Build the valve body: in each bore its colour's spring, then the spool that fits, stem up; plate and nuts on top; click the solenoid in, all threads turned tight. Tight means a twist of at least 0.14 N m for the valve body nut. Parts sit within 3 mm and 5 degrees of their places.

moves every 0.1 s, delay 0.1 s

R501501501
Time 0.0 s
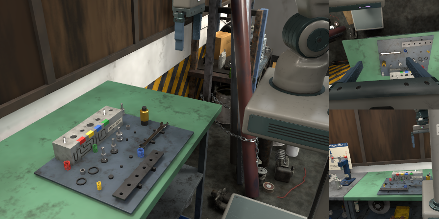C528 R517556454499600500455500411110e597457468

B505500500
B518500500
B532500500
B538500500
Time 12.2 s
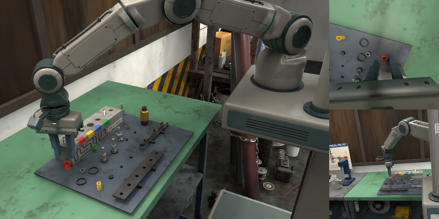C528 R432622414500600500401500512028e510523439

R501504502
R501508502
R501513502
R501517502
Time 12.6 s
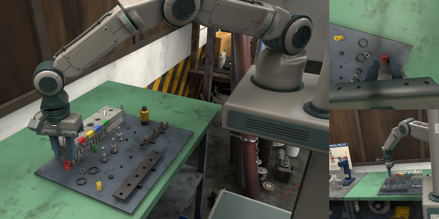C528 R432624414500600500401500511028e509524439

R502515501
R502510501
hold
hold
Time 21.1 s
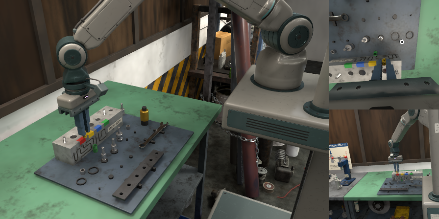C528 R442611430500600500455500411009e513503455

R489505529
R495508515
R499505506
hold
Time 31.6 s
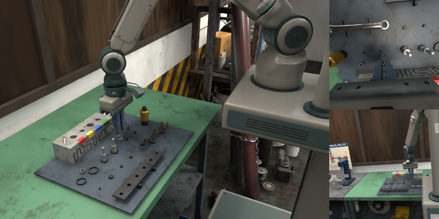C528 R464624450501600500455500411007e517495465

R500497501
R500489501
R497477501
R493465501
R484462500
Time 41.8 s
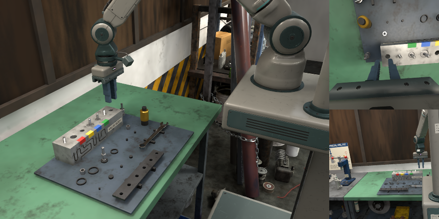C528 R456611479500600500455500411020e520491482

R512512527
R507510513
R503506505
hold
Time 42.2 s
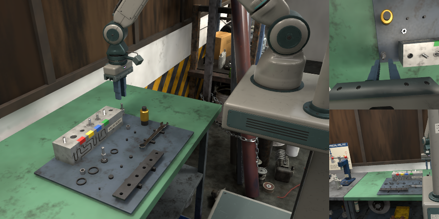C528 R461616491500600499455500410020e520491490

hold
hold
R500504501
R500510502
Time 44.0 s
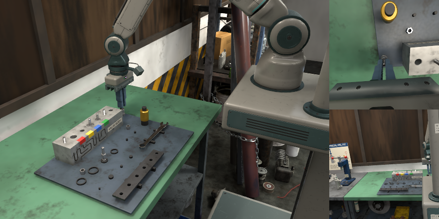C528 R461624491501600500455500411006e516497490

R496467490
R491459480
R485462468
R482471460
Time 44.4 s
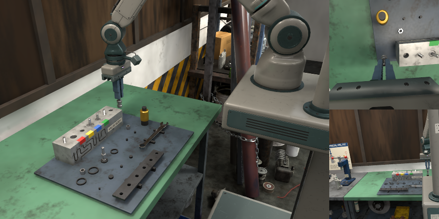C528 R459612487500600500455500411006e521490487

R479480455
R478486452e488512469
R478492451e485517469
R478497451e483522467
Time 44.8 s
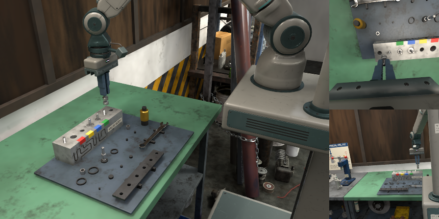C528 R449601465501600500455500411006e520491475

R478502450e481528465
R478505450e481532464
R479509452e480537465
R481513457
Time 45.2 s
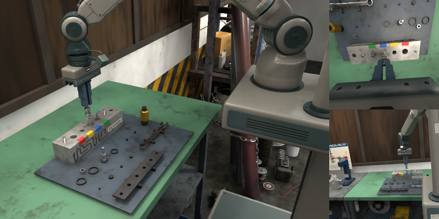C528 R440601446501600500455500411006e515497466

R487515470
R493514483
R498509494500500501500
hold
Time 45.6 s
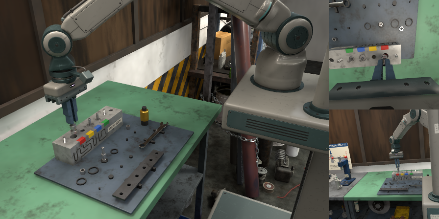C528 R434607432501600500455500411006e510508458

hold
hold
hold
hold
R501502502
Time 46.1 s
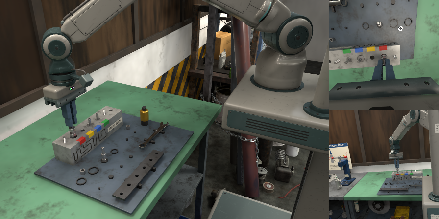C528 R434608432500600500455500411006e510508458

R500505503
R500506503
R500506503
R501506502
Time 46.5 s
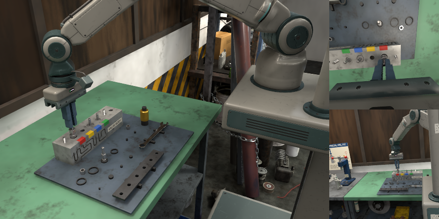C528 R433609432500600500455500411006e510509458

R501509502
R501513502
R501513501
R501512502
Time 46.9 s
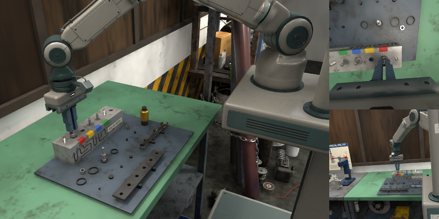C528 R433613432500600500455500410006e509511458

R501510502
R501505502
R501502502
hold
hold
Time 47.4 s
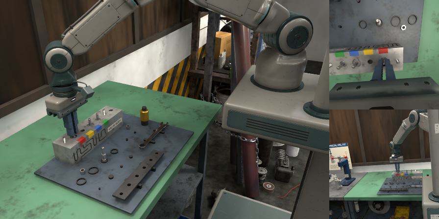C528 R433616432500600500455500410007e508513457

R501502502500500500513
hold
hold
hold
R502495500
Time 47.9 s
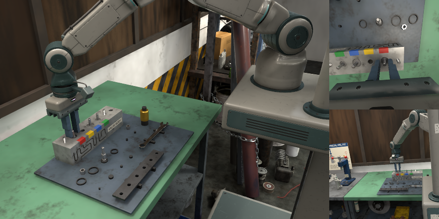C528 R433617433500600500455500411020e508513458

R502486500
R513482496
R532486488
R546495482
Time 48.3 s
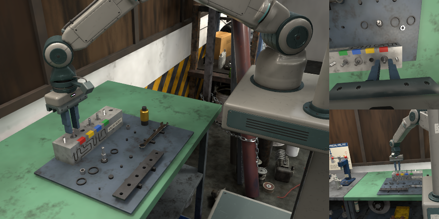C528 R435612432500600500455500411020e510509457

R549504481
R541511485
R527513491
R514511496
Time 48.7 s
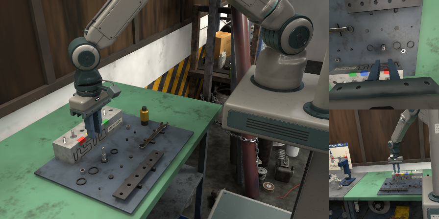C528 R455613423500600500455500411020e518497452

hold
hold
hold
hold
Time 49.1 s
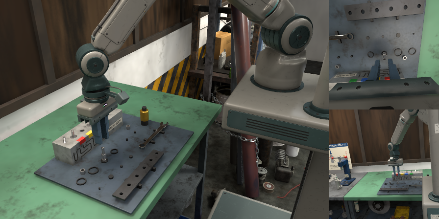C528 R457615423500600500455500410020e518497452

R501505501
R501510501
R501517501
R500520501
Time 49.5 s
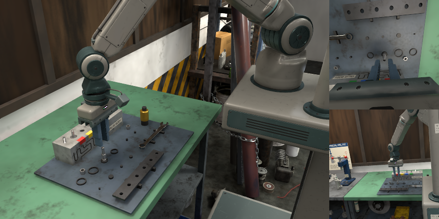C528 R457618423500600500455500411020e518498452

R500518501
R501512501
R501506501
hold
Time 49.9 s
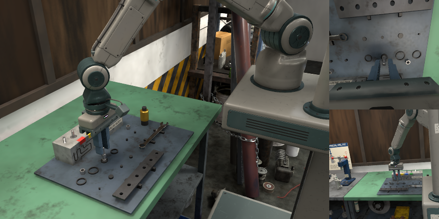C528 R456624423500600500455500411020e515503451

R501501501
hold
R501500501500500500480
R501500501
hold
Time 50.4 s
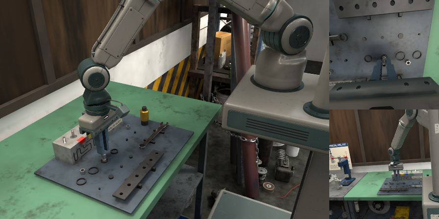C528 R456625422500600500455500410007e515503450

hold
R501499501
R501493501
R499484503
R494472508
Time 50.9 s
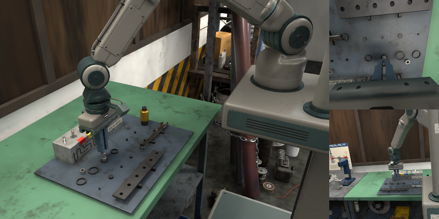C528 R456623422500600500455500410006e515502451

R487464514
R479466522
R473473529
R470485532
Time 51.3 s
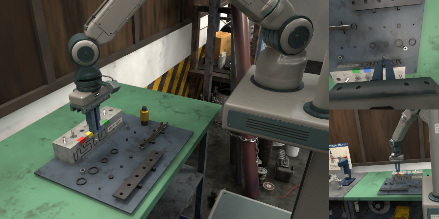C528 R450609429500600500455500410006e518497455

R471494531
R479503522
R488507513
R496507506
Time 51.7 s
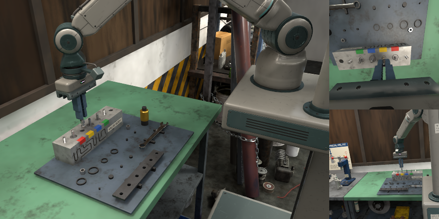C528 R438607440501600500455500411006e513502462

hold
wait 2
R501502501
R500505501
R499506502
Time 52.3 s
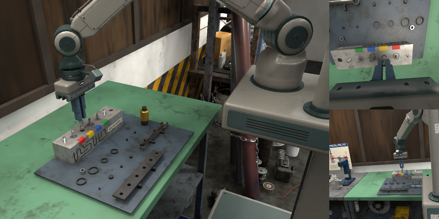C528 R438608440500600500455500410006e512503462

R499506502
R500506502
R502508501
R501513501
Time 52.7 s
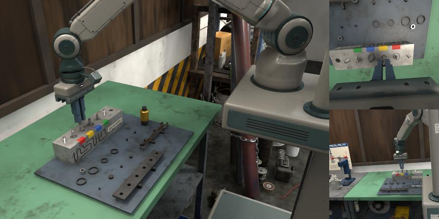C528 R437610441501600500455500410006e511505462

R501515501
R501512501
R501509501
R501506501
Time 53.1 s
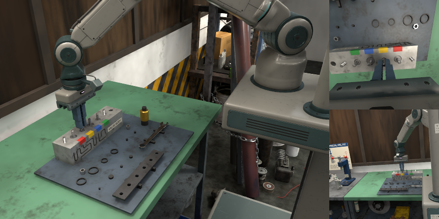C528 R437615441500600500455500411006e510507462

hold
hold
R501501501500500500532
hold
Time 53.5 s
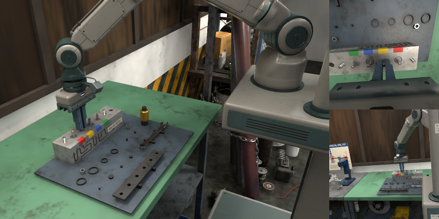C528 R437617441500600500455500410006e509508462

hold
hold
R502495501
R502486501
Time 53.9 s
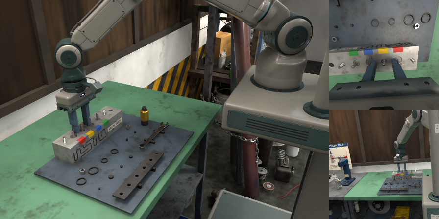C528 R437617441500600500455500411038e509508462

R511482494499491500500
R526486482499475500500
R539494473500463500500
R544501468500459500500
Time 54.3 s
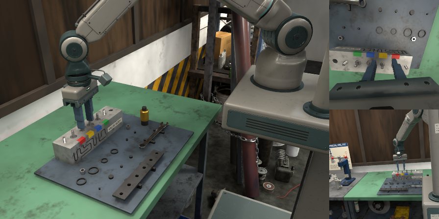C528 R444611436500600499477500403038e513502462

R545507468500458500500
R544510469499458500500
R544512469499459500500
R544514469500459500500
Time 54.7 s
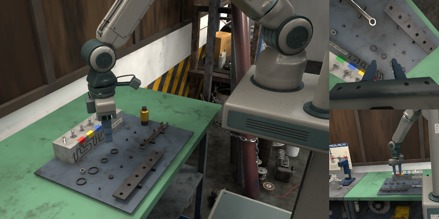C528 R465614420500600500545500411038e519494458

R543515470500460500500e498508483
R541516472500462499500
R533516478499469499500
R522515485499479500500
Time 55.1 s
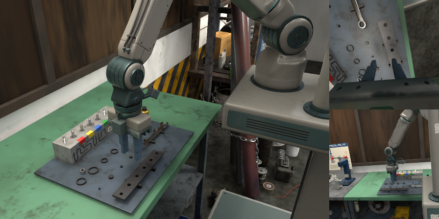C528 R482621408501600500585500447038e520494454

R512511492500489500500
hold
hold
hold
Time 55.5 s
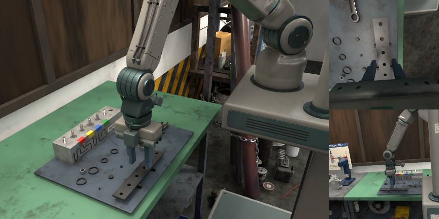C528 R484623406501600500590500455038e520495452

R501500501
R501500501499500500510
hold
hold
hold
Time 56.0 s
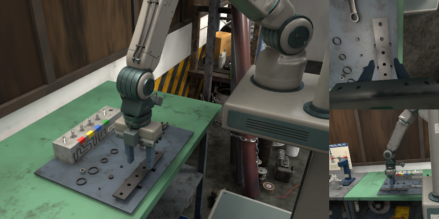C528 R485623406501600500589499455048e520495453

R501503501
R501506501
R500510501
R500514501
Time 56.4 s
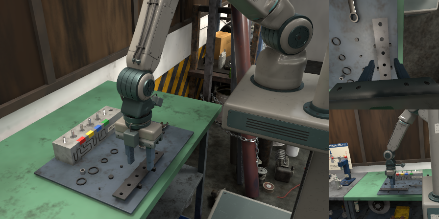C528 R485624406501600500589499455048e519496452

R501515501
R501512502
R500507502
hold
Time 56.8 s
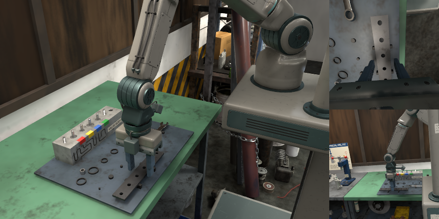C528 R484630406501600499589499455048e517499451

hold
hold
R501500501500500500460
R501500501500500500460
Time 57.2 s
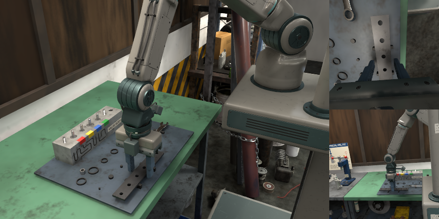C528 R484630406501600500589499455048e517500451

R501500501500500500460
hold
R499496502
R496489505
R487481513
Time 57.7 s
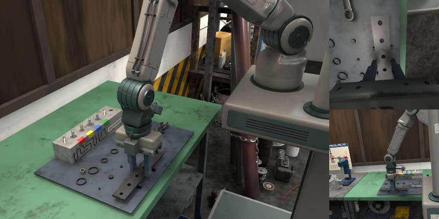C528 R484630406501600500589499455035e517500451

R475476524
R466475532
R463478535
R462480535
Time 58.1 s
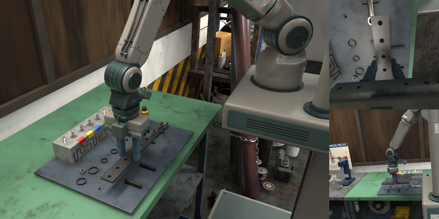C528 R473620416501600500589499455035e516496463

R462482535
R462483536
R461485537
R461488536
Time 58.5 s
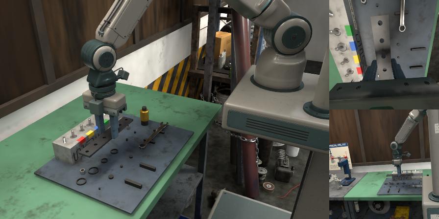C528 R458613429501600500589499455035e515498472

R462491535
R470497530
R480504521
R491506510500500501500
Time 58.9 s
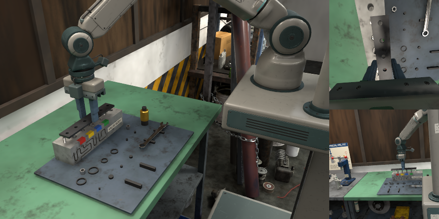C528 R443610443501600500589499455035e511503479

R497504504
hold
hold
hold
